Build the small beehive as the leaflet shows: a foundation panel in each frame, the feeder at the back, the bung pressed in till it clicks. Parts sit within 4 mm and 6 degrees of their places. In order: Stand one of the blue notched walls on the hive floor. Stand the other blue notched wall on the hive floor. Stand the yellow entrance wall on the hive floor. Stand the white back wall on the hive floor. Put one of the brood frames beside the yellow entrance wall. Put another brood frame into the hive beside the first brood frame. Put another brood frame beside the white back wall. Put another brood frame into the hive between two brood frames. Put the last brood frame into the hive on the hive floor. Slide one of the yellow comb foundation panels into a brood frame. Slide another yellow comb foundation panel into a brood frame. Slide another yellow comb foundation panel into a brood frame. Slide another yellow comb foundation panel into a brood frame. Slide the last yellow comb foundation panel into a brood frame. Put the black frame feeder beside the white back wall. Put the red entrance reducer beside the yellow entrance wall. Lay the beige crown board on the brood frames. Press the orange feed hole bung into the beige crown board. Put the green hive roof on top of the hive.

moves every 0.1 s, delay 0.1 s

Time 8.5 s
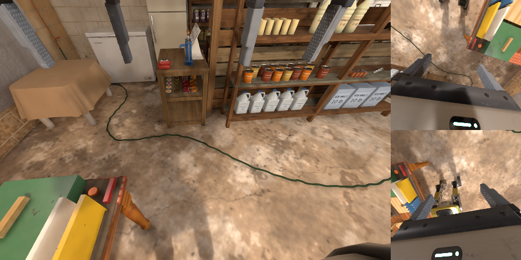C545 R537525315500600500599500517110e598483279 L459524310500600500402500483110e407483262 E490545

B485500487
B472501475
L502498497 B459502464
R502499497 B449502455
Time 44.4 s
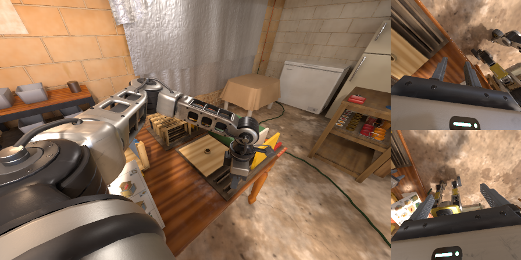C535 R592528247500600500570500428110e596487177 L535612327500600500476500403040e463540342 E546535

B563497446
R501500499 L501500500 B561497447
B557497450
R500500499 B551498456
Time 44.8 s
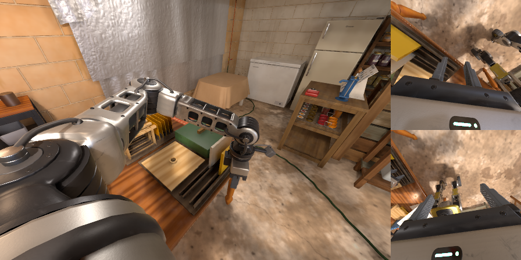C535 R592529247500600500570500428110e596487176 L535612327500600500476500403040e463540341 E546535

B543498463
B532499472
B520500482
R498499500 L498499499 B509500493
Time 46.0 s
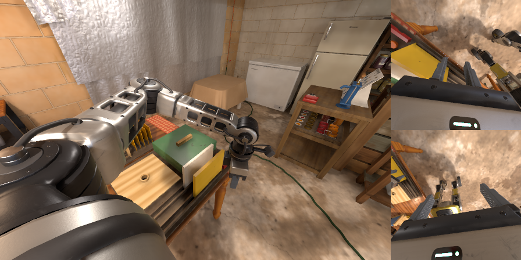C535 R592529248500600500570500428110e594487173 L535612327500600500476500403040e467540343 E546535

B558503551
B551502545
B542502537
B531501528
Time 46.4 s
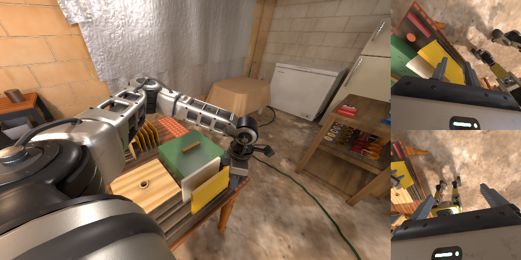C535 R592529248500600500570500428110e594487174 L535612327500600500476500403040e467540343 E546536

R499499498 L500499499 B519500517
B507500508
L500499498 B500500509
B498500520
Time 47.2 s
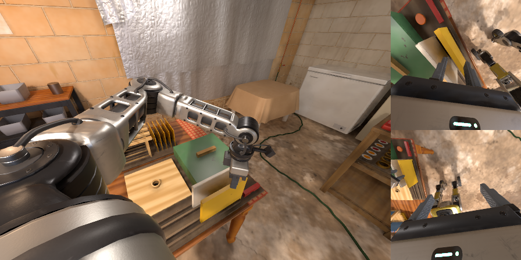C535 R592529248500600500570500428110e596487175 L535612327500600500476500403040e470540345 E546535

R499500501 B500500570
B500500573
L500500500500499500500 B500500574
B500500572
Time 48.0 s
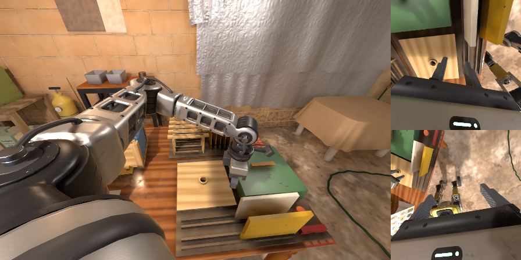C535 R592529248500600500570500428110e596487175 L535612327500600500477500403040e469540345 E546535

B500500529
B500500516
R501500499 L501500499500501500500
hold
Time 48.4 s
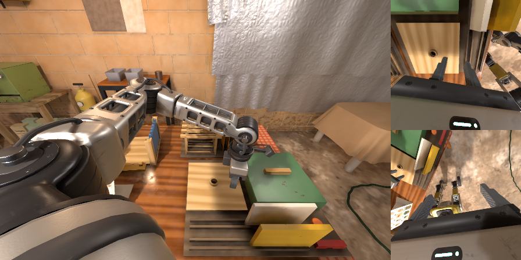C535 R592529248500600500570500428110e597487177 L535612327500600500477500403040e467540344 E546535

L501500500
hold
hold
hold
R504512498500501500500 L510502493500498500500
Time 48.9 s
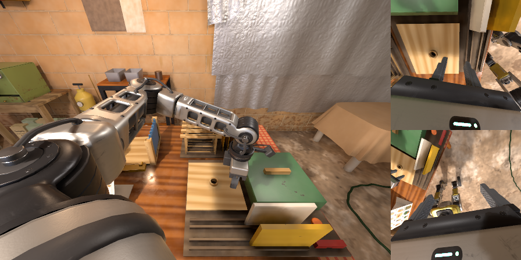C535 R592529248500600500570500428110e597487177 L535612327500600500476500403040e467540344 E546535

R508526495500503500500 L522504485500497500500
R513539492500504500500 L532504478500496500500
R516545491500505500500 L538504474500494500500
R517547490500506500500 L541503472500494500500
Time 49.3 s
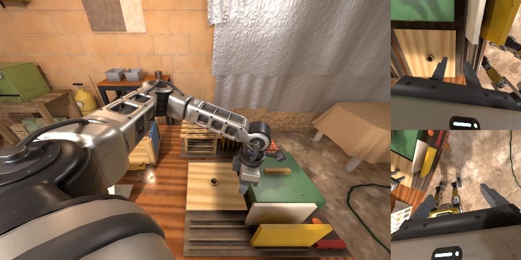C535 R595539246500600500567500426110e600492174 L544613321500600500480500402040e477542343 E546535

R519548489500506500500 L542501472500494500500
R519547489500507500500e514531488 L542500472500494499500
R519546489500507500500e513533489 L541500472500494499500
R519545489500506500500e510532489 L539500473500494500500
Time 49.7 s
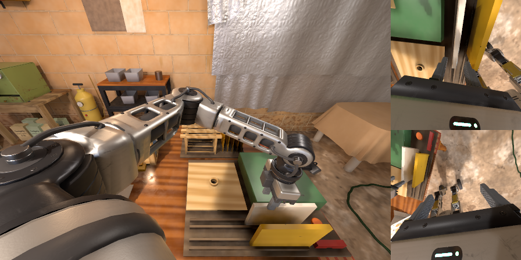C535 R603560241500600500560500420110e606504169 L562614309500600500490500401040e497545337 E546535

R517543490500506500500e507529490 L537500474501494500500
R514536492500505500500 L531500478501495499500
R512528494500504500500 L524500484500497499500
R508518496 L515502491500498499500
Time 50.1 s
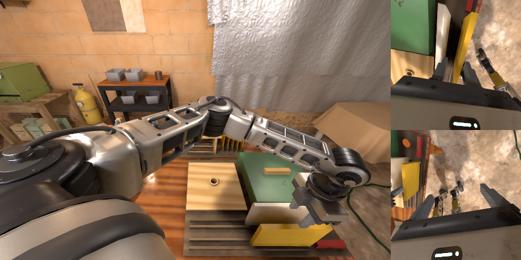C535 R611578237499600500552500415110e610516166 L578614298499600500499500400040e513546326 E546535

R504511497500501499500 L507505495
R502505499 L502504499
R500502500500501500500
R500500500
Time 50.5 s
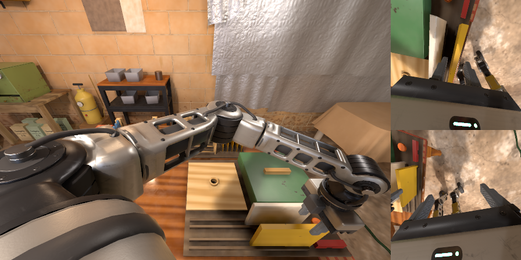C535 R613584236500600500550500414110e610518165 L582615295500600500500500400040e517547322 E546535

L500500500
hold
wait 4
L499500499
hold
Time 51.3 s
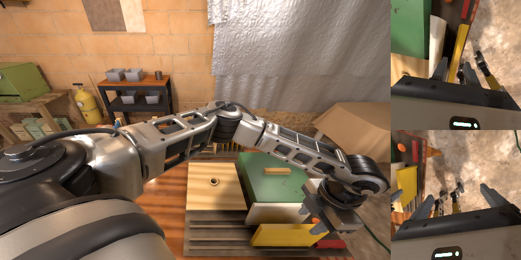C535 R613584236500600500550500413110e610518165 L582615295500600500500500400040e516547322 E546535

hold
hold
L500511499
L501521498
L500527499
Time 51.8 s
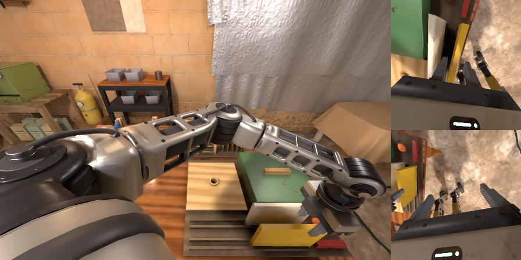C535 R613584236500600500550500413110e610518165 L582619295500600500500500400040e517548322 E546535

L500528500
L500525500
L500520499
L500514500500500500500
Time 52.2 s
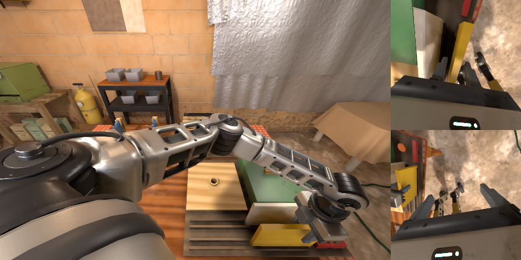C535 R613584236500600500550500413110e610518165 L582630294500600500500500400040e517554320 E546535

L500509500
L500504500
hold
hold
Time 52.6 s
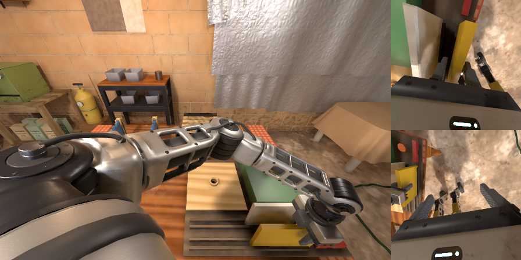C535 R613584236500600500550500413110e610518165 L582633294500600500500500400040e517557318 E546535

L500500500500500500460
hold
hold
hold
hold
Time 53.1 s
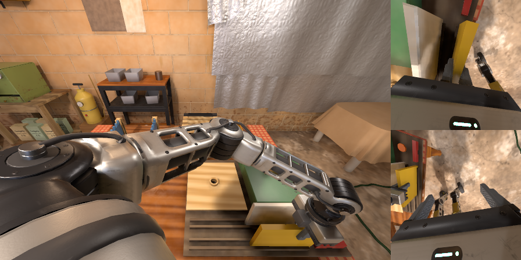C535 R613584236500600500550500413110e610518165 L582633294500600500500500400014e517557318 E546535

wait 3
L500489500
L500476500
L500464500
L500458501
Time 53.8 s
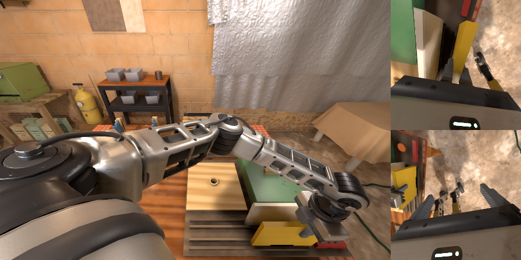C535 R613584236500600500550500413110e610518165 L582626294500600500500500400014e517554320 E546535

L498452502
L494449504
L487451508
L479455512
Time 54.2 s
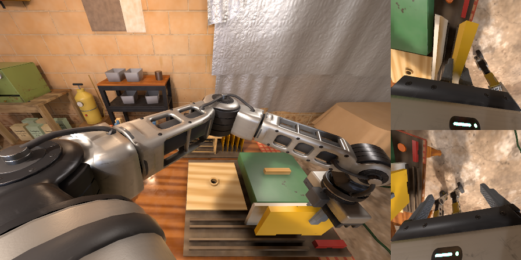C535 R613584236500600500550500413110e610518165 L580605296500600500500500400014e515543324 E546535

L469463518499499501500e472478523
Re501504499 L462473522e463482524
L457484525500499500500
L455492526
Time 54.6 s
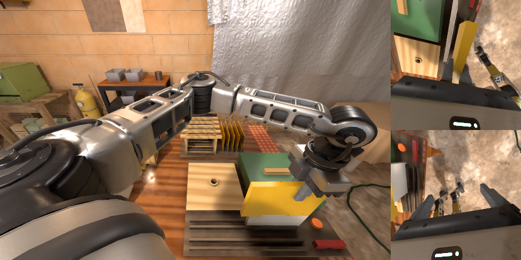C535 R613584236500600500550500413110e610519164 L566591304500600500501500400014e503534334 E546535

L454496527
L454499528500499501500
L454500528
L454500527
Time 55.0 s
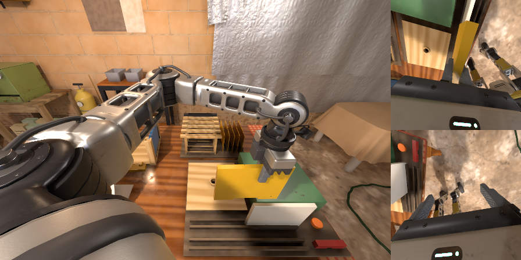C535 R613584236500600500550500413110e610520164 L546590316501600500502500400014e481533342 E546535

L453499527500499501500
L454499527
L454499527
L454499527
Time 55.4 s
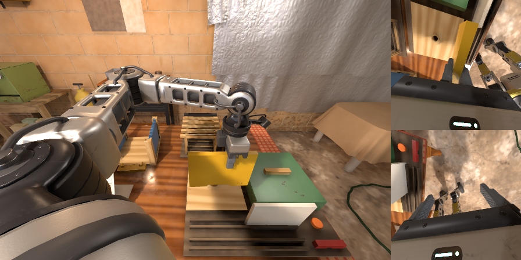C535 R613584236500600500550500413110e610520164 L525589328500600500503500400014e458534344 E546535

L454499527500499501500
L454499527
L454499527500499500500
L455499527500499500500
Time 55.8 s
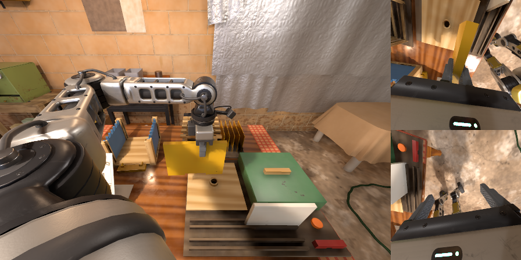C535 R613584236500600500550500413110e610520164 L505589340500600500504500400014e435535338 E546535

L455499527
L454498527500499501500
L454498527
L454499526
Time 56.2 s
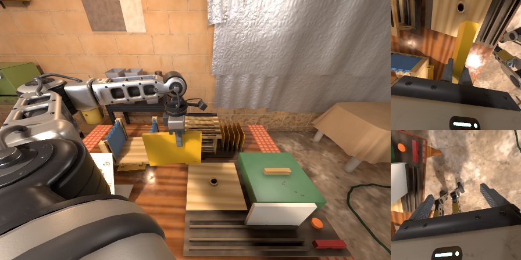C535 R613584236500600500550500413110e610519164 L485589352500600500505500400014e418536328 E546535

L455499526
Re500500499 L455498527500499500500e484504483
L454498527
L454499527
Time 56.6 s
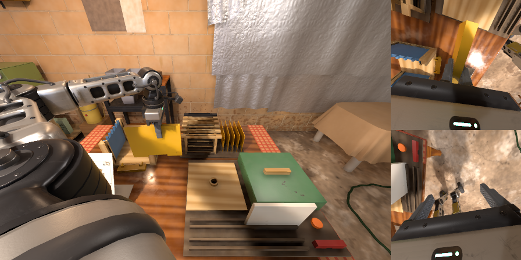C535 R613584236500600500550500413110e610520164 L464588364501600500506500400014e409536319 E546535

L455499527500499501500
L455499527
L454499527501499501500
L455498527
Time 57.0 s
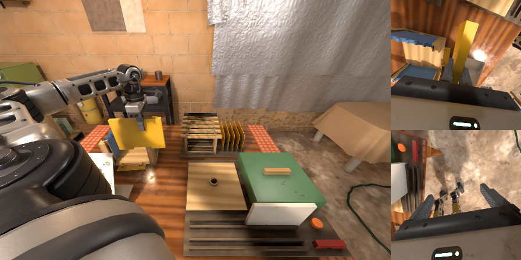C535 R613584236500600500550500413110e610519164 L444588375500600499507499400014e405536315 E546535

L456498526e504501504
L459498525500499500500e507502507
L465499521e508500509
L473499517e508499508
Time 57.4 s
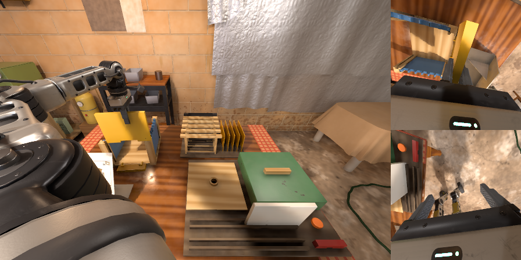C535 R613584236500600500550500413110e610519164 L425587386501600499509499400014e407536316 E546535

L483502511
L492504506
L498503502
hold
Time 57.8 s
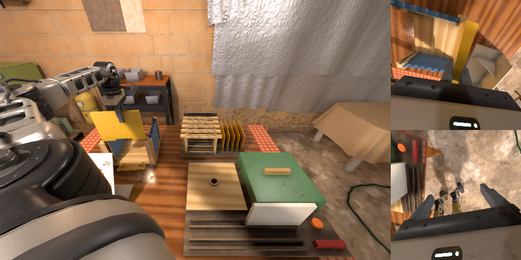C535 R613584236500600500550500413110e610519164 L418589391501600500509500400014e409536319 E546535

hold
hold
L500499500500500501500
hold
hold
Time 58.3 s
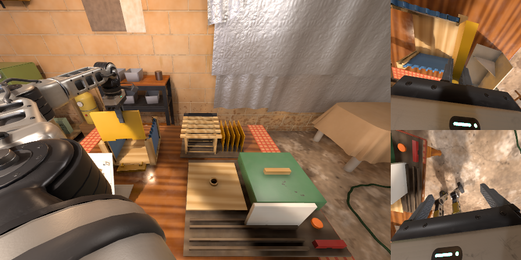C535 R613584236500600500550500413110e610519164 L418589390500600500509500400014e409536319 E546535

hold
L501503500
L501508501
L501510501
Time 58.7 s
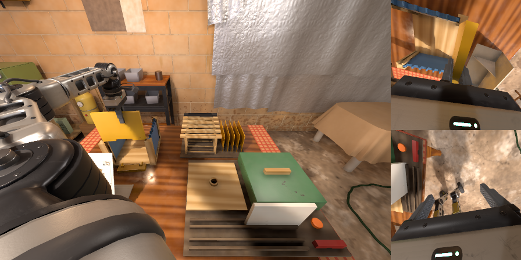C535 R613584236500600500550500413110e610519164 L419590391500600500509500400014e409536319 E546535

L500512500
L500521499
L500530500
L500535500
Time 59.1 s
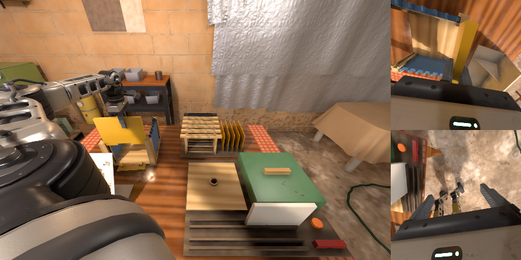C535 R613584236500600500550500413110e610519164 L419599391500600500509500400014e409536319 E546535

L500537500
L500538500
L500538500
L500536500
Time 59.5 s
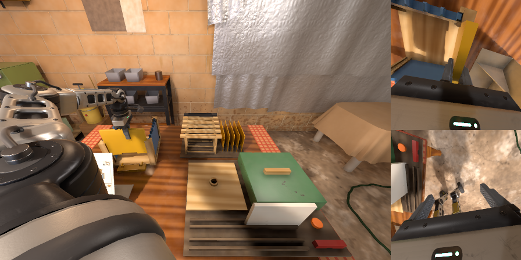C535 R613584236500600500550500413110e610519164 L419616391500600500509500400014e412537322 E546535

L500532500
L500524500
L500517500
L500511500
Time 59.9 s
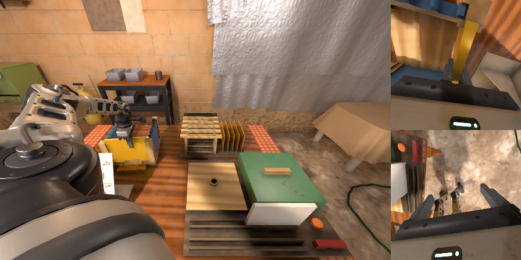C535 R613584236500600500550500413110e610519164 L419629391500600500509500400014e417539327 E546535

L500507500
L500503500
hold
hold
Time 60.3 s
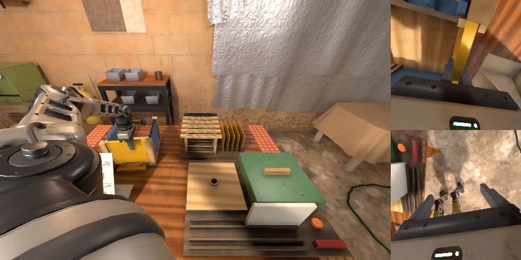C535 R613584236500600500550500413110e610520164 L419631391500600500509500400014e419540328 E546535

L500501500500500500520
hold
hold
hold
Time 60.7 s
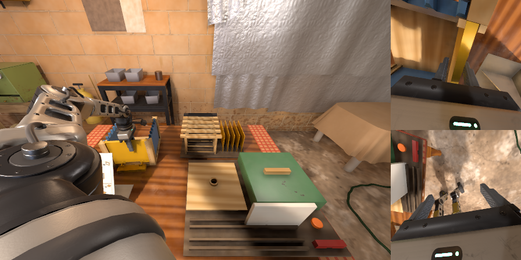C535 R613584236500600500550500413110e610519164 L419632391500600500509500400034e419540328 E546535

R496502506500501500460 L500493500
R490505516500503500460 L500481500
R484509527500505500460 L501467499
R480512536500507500463e508490541 L503456498
R477514540500508500500e506490548 L511455494e482496482
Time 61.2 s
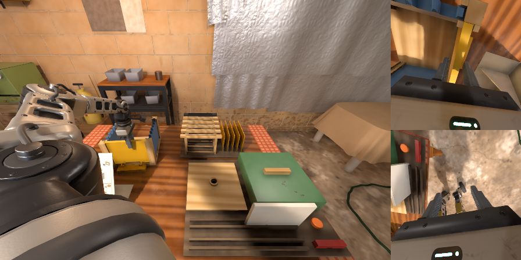C535 R609586242500600500546500411068e612518172 L419623391500600500509500400034e415538325 E546535

R476515542501508500500e503494550 L523462487e483500483
R475516542501508500500e501499550 L534472481
R476517542501508500500e498502550 L540481478
R476518542501508500500e494505551 L544486476
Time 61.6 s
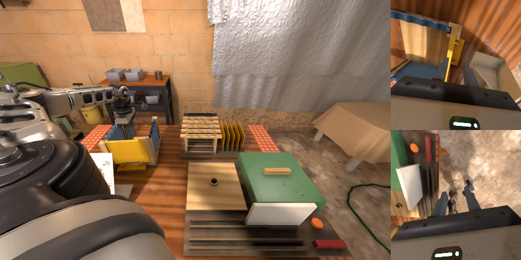C535 R599593260500600499535499406040e614515194 L428607386500600501509501400034e408537318 E546535

R476518542500509500500e491507549 L545488475
R476517541500509500500e488510548 L545487475
R476517541501508500500e485511546 L545487475
R477518542501508500500 L545487475
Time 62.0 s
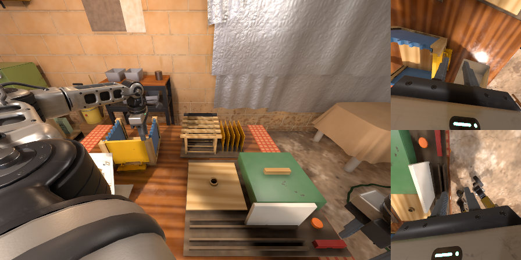C535 R588601279500600499522499402040e610518216 L447600375500600501509501400034e406537316 E546535

R477518542501508500500 L545488476
R477517541501508500500 L544488476
R477516539501508500500 L544487475
R480514534501507500500 L544487475
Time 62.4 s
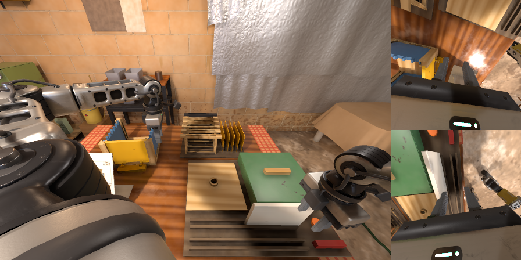C535 R578609297500600499510499400040e601525235 L467595364500600500509500400034e410536320 E546535

R484511528501505500500 L544488476
R490509520500503499500 L545488476
R495508511500502499500 L545488475
R499506504 L544489476
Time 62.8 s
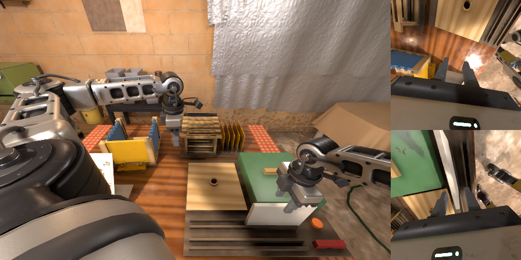C535 R570614309500600499502499400040e591532246 L486589354500600500509500400034e419536328 E546535

R500503501 L542491477
Re499500500 L538493479e531492517
L531494483e526491512
Re500497499 L522495488
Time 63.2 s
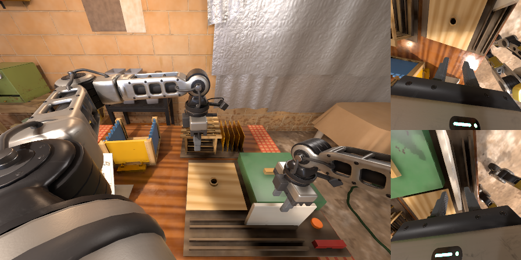C535 R569617310500600500501500400040e590534247 L505586343500600500509500400034e433534337 E546536

L514497492
L508498496
hold
hold
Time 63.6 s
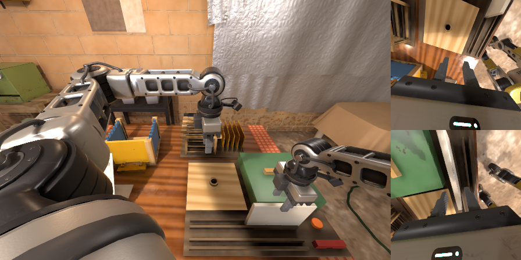C535 R570616310500600500501500400040e590533247 L512584339500600500509500400034e440532340 E546535

hold
R501510501
R502521502500501500500
R501527501 L500501500
R501527501
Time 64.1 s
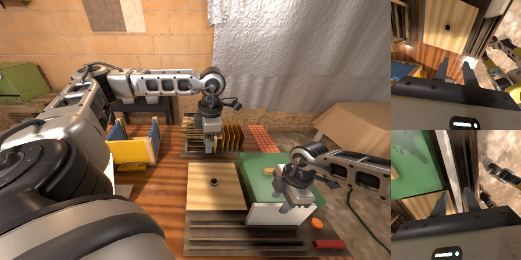C535 R570620311500600500500500400040e589536248 L512584340500600500509500400034e440532340 E546535

R500525500
R500520500
R500514500
R500509500
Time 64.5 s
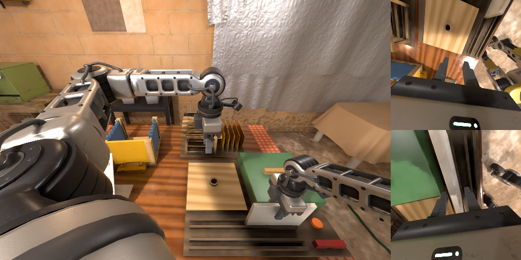C535 R570631311500600500500500400040e587543249 L512584339500600500509500400034e440532340 E546535

R500504500
hold
hold
R500500500500500501460
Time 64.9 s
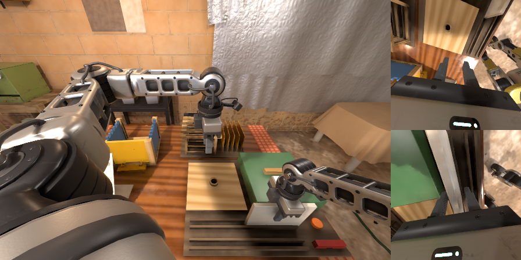C535 R570634311500600500500500400040e587545250 L512584339500600500509500400034e440532340 E546535

hold
R500500500500500500500
hold
hold
